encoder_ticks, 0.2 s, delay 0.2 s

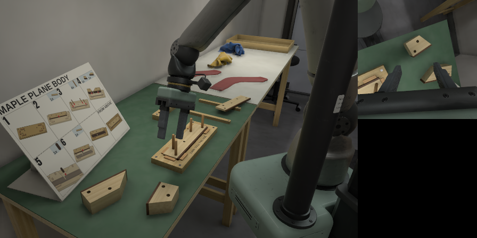R joints -63 12 -16 128 41 49 -11, 210 344 979, -34 28 -90, -42 81 41, 63. Torso joints 517. Camera -396 527 1365, 83 -28 -47, -32 -95 1
1329,2186,1870,3509,2509,2605,1922,63,517

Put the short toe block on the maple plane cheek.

1190,2178,1864,3570,2448,2388,2348,84,517
